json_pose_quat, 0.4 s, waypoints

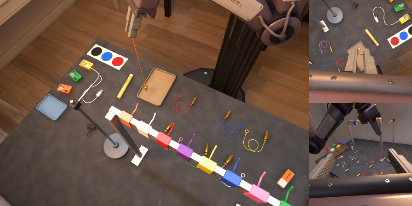R 285 -106 386, 19 98 -7, 97 -20 -11, 110. L 417 129 348, 39 2 -92, 4 -100 0, 12. Camera 462 542 721, -7 -45 -89, -94 34 -10
{"right": {"position": [0.285, -0.106, 0.386], "rotation": [0.462, -0.588, -0.434, -0.502], "gripper": 0.110}, "left": {"position": [0.417, 0.129, 0.348], "rotation": [0.006, -0.979, -0.019, -0.201], "gripper": 0.012}}

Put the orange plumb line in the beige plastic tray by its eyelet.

{"right": {"position": [0.286, -0.106, 0.386], "rotation": [0.461, -0.588, -0.435, -0.502]}, "left": {"position": [0.346, 0.079, 0.236], "gripper": 0.000}}
